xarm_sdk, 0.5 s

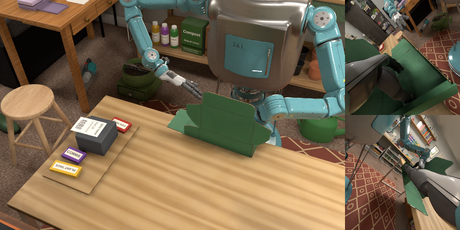R 327 -215 737, 9 35 -93, 23 90 36, 30, tips 55 104 74, 26 144 97, 4 153 102. L 469 74 754, 0 -1 -100, -3 100 -1, 75, tips 15 -2 125, 21 -92 125, 5 -92 125. Base. Camera 1398 247 1728, -66 -32 -68, -42 91 -2
right.set_servo_cartesian([327.5, -215.2, 737.3, 158.9, 0.2, 165.7])
right.set_gripper_position(263)
right.move_thumb(55.2, 103.8, 74.2)
right.move_index(26.4, 143.6, 96.6)
right.move_middle(4.3, 153.4, 102.2)
left.set_servo_cartesian([468.7, 74.4, 753.5, -179.5, -0.1, -178.5])
left.set_gripper_position(665)
left.move_thumb(15.1, -1.8, 124.6)
left.move_index(20.8, -91.7, 125.4)
left.move_middle(4.6, -92.1, 125.4)
base.move(0.0, 0.0, 0.0)

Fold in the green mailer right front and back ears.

right.set_servo_cartesian([318.9, -195.7, 705.7, 156.2, 0.2, 159.9])
right.set_gripper_position(264)
right.move_thumb(55.9, 103.5, 74.5)
right.move_index(26.3, 143.8, 96.4)
right.move_middle(3.9, 152.9, 102.1)
left.set_servo_cartesian([469.0, 74.0, 730.1, -179.4, 0.1, -179.0])
left.set_gripper_position(664)
left.move_thumb(15.2, -1.9, 124.7)
left.move_index(20.7, -91.9, 125.4)
left.move_middle(4.6, -92.3, 125.4)
base.move(0.0, -0.1, 0.0)
